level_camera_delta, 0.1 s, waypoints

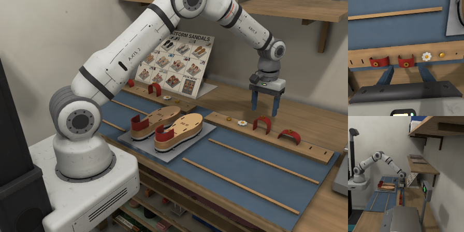R 307 518 984, 0 100 0, -76 0 65, 67. Base. Camera 1390, -2 48 88, 100 3 0

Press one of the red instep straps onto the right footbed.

R500531500500500500500 B500500500
